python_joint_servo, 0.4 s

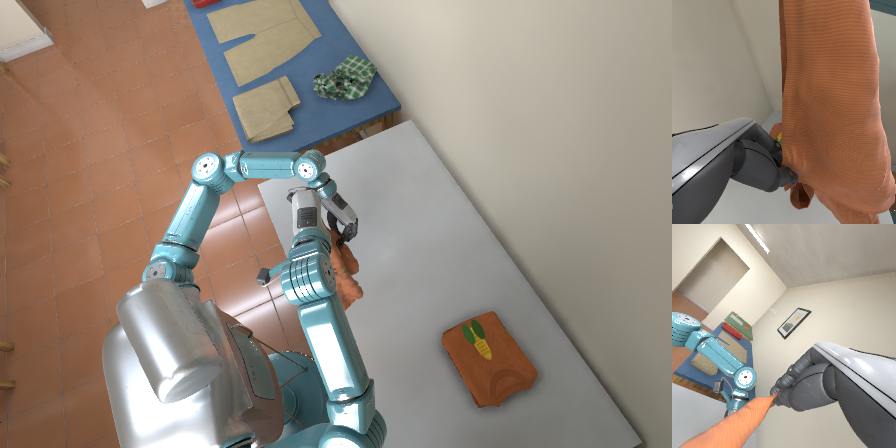R joints 127 15 -65 81 -80 59 -163, 441 99 1432, 22 45 -87, 39 78 50, 0, tips 12 44 124, 21 47 124, 5 52 126. L joints 105 49 -89 88 129 -64 -15, 498 147 1133, -30 -29 -91, -56 82 -8, 0, tips 14 -39 125, 22 -50 125, 4 -47 125. Torso joints 322. Base. Camera 374 -310 2118, 12 46 -88, 87 -47 -12
right.servo_j([2.216, 0.264, -1.139, 1.407, -1.391, 1.030, -2.843])
right.gripper.move(0.000)
right.move_thumb(0.012, 0.044, 0.124)
right.move_index(0.021, 0.047, 0.124)
right.move_middle(0.005, 0.052, 0.126)
left.servo_j([1.841, 0.855, -1.555, 1.535, 2.257, -1.114, -0.258])
left.gripper.move(0.000)
left.move_thumb(0.014, -0.039, 0.125)
left.move_index(0.022, -0.050, 0.125)
left.move_middle(0.004, -0.047, 0.125)
torso.move(0.322)
base.move(0.000, 0.000, 0.000)

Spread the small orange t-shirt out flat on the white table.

right.servo_j([2.215, 0.264, -1.138, 1.407, -1.390, 1.030, -2.844])
right.move_thumb(0.021, 0.081, 0.103)
right.move_index(0.017, 0.023, 0.111)
right.move_middle(0.005, 0.036, 0.118)
left.move_thumb(0.021, -0.078, 0.103)
left.move_index(0.017, -0.022, 0.111)
left.move_middle(0.006, -0.034, 0.117)
